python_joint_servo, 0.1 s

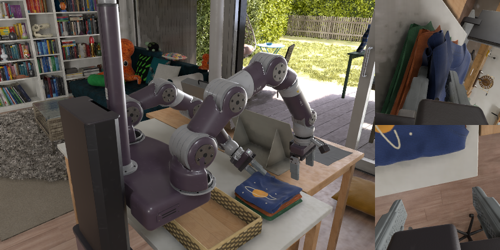R joints 6 40 16 84 0 30 -99, 553 -244 1012, 18 -2 -98, 98 5 18, 94. L joints -5 74 37 35 90 50 -47, 598 -31 870, 30 -79 -53, 20 -50 85, 27. Torso joints 814. Base. Camera -412 -752 1602, 58 72 -38, 78 -63 0
right.servo_j([0.113, 0.706, 0.271, 1.467, 0.003, 0.516, -1.736])
right.gripper.move(0.094)
left.servo_j([-0.091, 1.289, 0.640, 0.608, 1.574, 0.865, -0.828])
left.gripper.move(0.027)
torso.move(0.814)
base.move(0.000, 0.000, 0.000)

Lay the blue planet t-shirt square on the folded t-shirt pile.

right.servo_j([0.113, 0.707, 0.270, 1.466, 0.003, 0.518, -1.735])
left.servo_j([-0.085, 1.266, 0.652, 0.621, 1.571, 0.869, -0.831])
left.gripper.move(0.047)
